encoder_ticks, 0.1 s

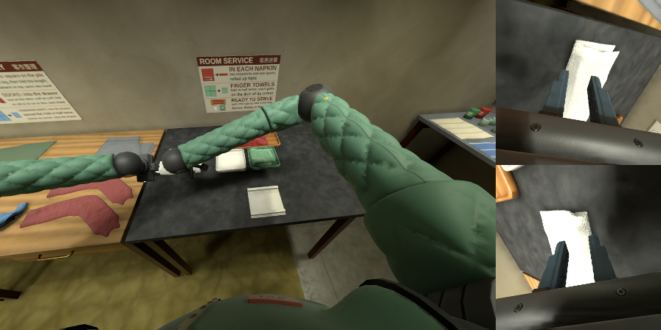R joints 88 8 -109 106 46 -82 19, 698 191 863, 59 -1 -81, -81 1 -59, 26. L joints 94 68 -119 125 37 -55 -9, 704 354 861, 59 -1 -80, 80 3 59, 25. Torso joints 677. Base. Head -7 46. Camera 142 -3 1437, 69 -9 -72, -12 -99 1
3047,2143,809,3259,2567,1120,2264,26,3119,2817,692,3470,2468,1426,1941,25,677,0,0,2048,1969,2569

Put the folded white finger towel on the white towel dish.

3064,2198,841,3297,2650,1128,2217,31,3143,2803,706,3455,2592,1396,1939,25,678,0,0,2048,1968,2569
